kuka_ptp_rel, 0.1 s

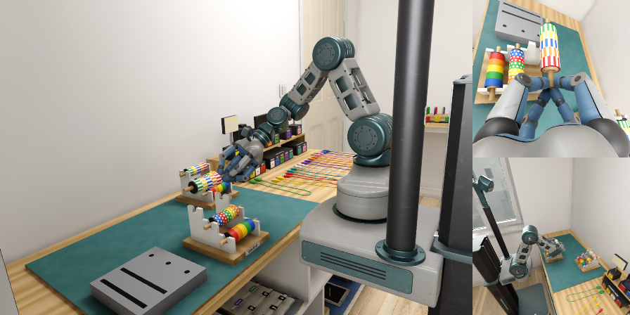R joints 80 -73 21 126 -49 6 51, 486 45 965, 35 72 -60, 81 -56 -20, 3, tips 0 -15 157, 17 0 157, 0 7 153, -10 0 153. Torso joints 578. Base. Camera -181 799 1294, 61 -75 -26, -78 -62 -7

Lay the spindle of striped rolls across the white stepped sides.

PTP_REL {A1 -0.01, A2 0.11, A3 0.10, A4 -0.07, A5 -0.23, A6 0.09, A7 0.10}
GRIP(0.0)
